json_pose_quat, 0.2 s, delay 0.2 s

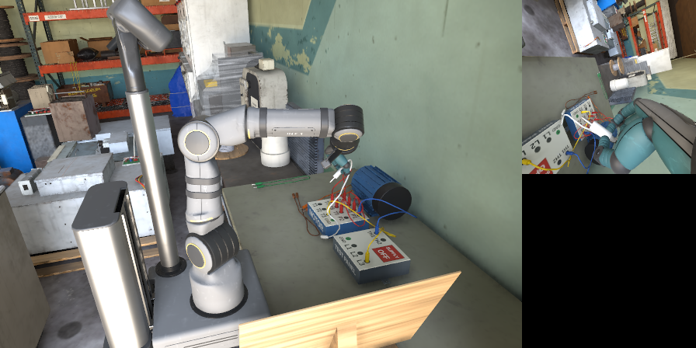R 420 59 370, 41 10 -91, -13 99 5, 1, tips 16 28 90, 16 47 91, 5 38 53. Base. Camera 35 -742 764, 19 89 -41, 97 -23 -6
{"arm": {"position": [0.420, 0.059, 0.370], "rotation": [0.213, -0.059, 0.975, 0.037], "gripper": 0.001, "thumb": [0.016, 0.028, 0.090], "index": [0.016, 0.047, 0.091], "middle": [0.005, 0.038, 0.053]}, "base": [0.000, 0.000, 0.000]}

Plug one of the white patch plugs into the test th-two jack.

{"arm": {"position": [0.347, 0.176, 0.404], "rotation": [0.103, -0.178, 0.978, 0.041], "gripper": 0.000, "thumb": [0.019, 0.049, 0.077], "index": [0.021, 0.028, 0.076]}}
